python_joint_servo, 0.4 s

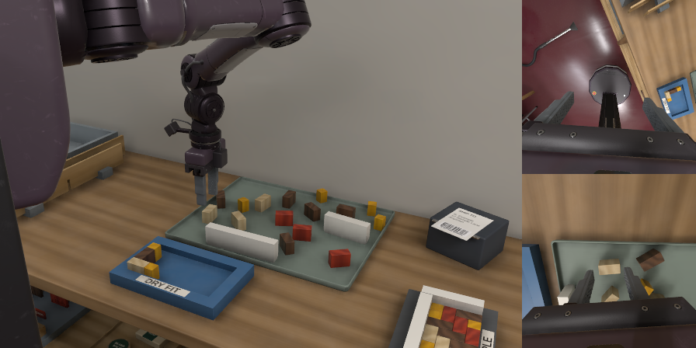R joints 74 80 -104 88 -61 -1 -120, 387 -500 929, 0 0 -100, 61 -79 0, 47. L joints 161 12 -133 120 -34 49 -163, 373 42 1257, 0 0 -100, 0 -100 0, 110. Torso joints 877. Base. Camera -606 -36 1470, 78 -48 -41, -52 -86 1
right.servo_j([1.299, 1.400, -1.813, 1.532, -1.059, -0.025, -2.096])
right.gripper.move(0.047)
left.servo_j([2.810, 0.202, -2.314, 2.102, -0.600, 0.859, -2.842])
left.gripper.move(0.110)
torso.move(0.877)
base.move(0.000, 0.000, 0.000)

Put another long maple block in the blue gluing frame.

right.servo_j([1.285, 1.346, -1.894, 1.474, -0.966, -0.006, -2.091])
left.servo_j([2.805, 0.200, -2.316, 2.103, -0.599, 0.853, -2.841])
torso.move(0.879)
